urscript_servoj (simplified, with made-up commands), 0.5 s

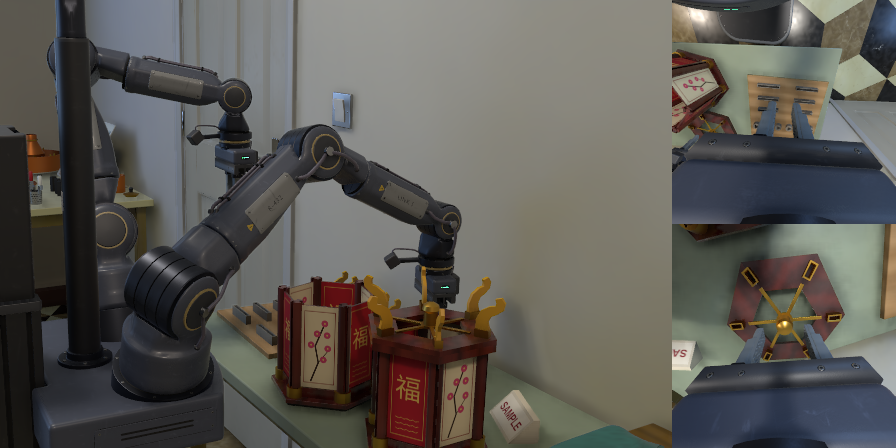R joints -28 65 -36 61 14 64 19, 613 -105 79, 0 0 -100, 28 96 0, 56. L joints -8 -3 9 111 -19 79 21, 326 206 292, 0 0 -100, 1 100 0, 22. Torso joints 447. Base. Camera -312 -1381 642, 47 85 -22, 88 -48 2
right: servoj([-0.4815, 1.1333, -0.6340, 1.0598, 0.2473, 1.1108, 0.3256])
right: rq_move(125)
left: servoj([-0.1456, -0.0603, 0.1535, 1.9356, -0.3297, 1.3815, 0.3710])
left: rq_move(204)
set_torso([0.447])
set_base([0.000, 0.000, 0.0000])

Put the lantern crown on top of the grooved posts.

right: servoj([-0.4543, 1.1918, -0.6142, 1.0697, 0.2575, 1.0365, 0.3248])
set_base([0.000, 0.000, -0.0003])
